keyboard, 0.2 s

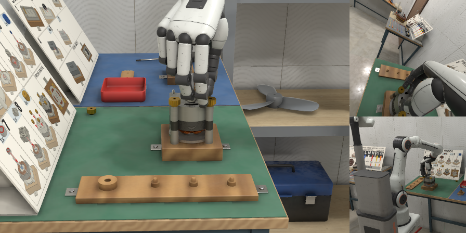R 54 323 885, 1 100 0, -43 0 -90, 27, tips 22 42 177, 34 94 179, 8 86 177, -14 57 94, -30 56 84. Camera 450, 0 39 92, 100 0 0

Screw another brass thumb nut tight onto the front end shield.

> a5 s22 x2 index -1 -2 -1 middle 0 2 0
